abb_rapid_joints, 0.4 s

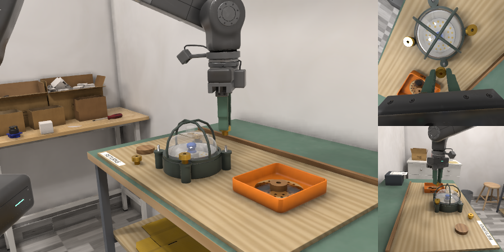R joints -19 45 69 0 66 -150, 627 127 119, 0 -1 -100, 19 98 -1, 23. Torso joints 413. Camera 616 -608 298, -9 97 -24, 100 8 -5
MoveAbsJ [-19.1,44.8,69.1,-0.2,66.3,-150.0], vmax, fine, tool0;
g_MoveTo 23.1;
Set_torso [413.5];

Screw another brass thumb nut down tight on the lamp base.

MoveAbsJ [-20.0,45.7,69.3,-0.3,64.8,-156.1], vmax, fine, tool0;
g_MoveTo 0.3;
